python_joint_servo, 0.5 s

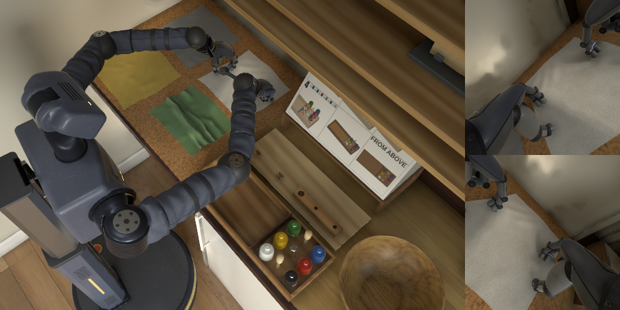R joints 80 -2 -87 52 -123 60 -136, 680 85 16, -4 -1 -100, 96 29 -4, 44, tips 14 18 124, 24 76 125, 6 77 125, -10 40 66, -21 39 59. L joints 66 46 -66 83 55 -64 33, 662 276 16, -4 0 -100, -100 5 4, 43, tips 14 -18 124, 24 -76 125, 6 -76 125, -10 -40 66, -21 -39 59. Torso joints 701. Base. Camera 67 -691 1332, 27 42 -87, 84 -55 0
right.servo_j([1.398, -0.027, -1.511, 0.914, -2.150, 1.048, -2.376])
right.gripper.move(0.044)
right.move_thumb(0.014, 0.018, 0.124)
right.move_index(0.024, 0.076, 0.125)
right.move_middle(0.006, 0.077, 0.125)
right.move_ring(-0.010, 0.040, 0.066)
right.move_little(-0.021, 0.039, 0.059)
left.servo_j([1.158, 0.798, -1.159, 1.441, 0.957, -1.119, 0.583])
left.gripper.move(0.043)
left.move_thumb(0.014, -0.018, 0.124)
left.move_index(0.024, -0.076, 0.125)
left.move_middle(0.006, -0.076, 0.125)
left.move_ring(-0.010, -0.040, 0.066)
left.move_little(-0.021, -0.039, 0.059)
torso.move(0.701)
base.move(0.000, 0.000, 0.000)

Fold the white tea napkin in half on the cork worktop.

right.servo_j([1.391, -0.009, -1.521, 0.951, -2.178, 1.032, -2.340])
right.gripper.move(0.042)
right.move_thumb(0.015, 0.018, 0.124)
right.move_middle(0.006, 0.072, 0.125)
right.move_ring(-0.010, 0.040, 0.065)
right.move_little(-0.022, 0.039, 0.060)
left.servo_j([1.141, 0.816, -1.157, 1.473, 0.934, -1.098, 0.605])
left.gripper.move(0.042)
left.move_thumb(0.015, -0.019, 0.124)
left.move_middle(0.006, -0.074, 0.125)
left.move_little(-0.021, -0.039, 0.060)
